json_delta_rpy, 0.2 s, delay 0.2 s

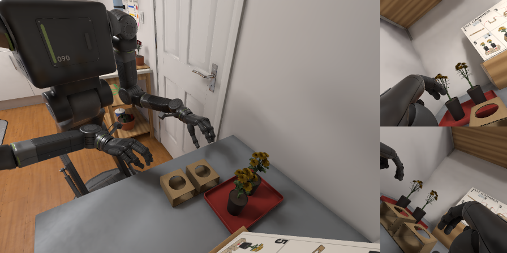R 400 8 871, 73 22 -64, 61 19 77, 36, tips 15 21 124, 24 72 125, 6 72 125, -10 41 66, -21 39 60. L 486 227 883, 74 -23 -63, -65 3 -76, 74, tips 15 -3 124, 23 -92 126, 6 -91 125, -10 -40 66, -21 -39 59. Base. Camera 775 -229 1339, -51 64 -58, 75 66 6

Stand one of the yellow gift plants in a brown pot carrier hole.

{"right": {"position": {"x": -14.5, "y": -12.0, "z": 4.3}, "rotation": {"roll": 0.4, "pitch": -0.2, "yaw": 0.0}}, "left": {"position": {"x": 26.4, "y": 20.2, "z": 13.9}, "rotation": {"roll": -5.2, "pitch": 5.4, "yaw": 3.2}, "grip": 0.81}}
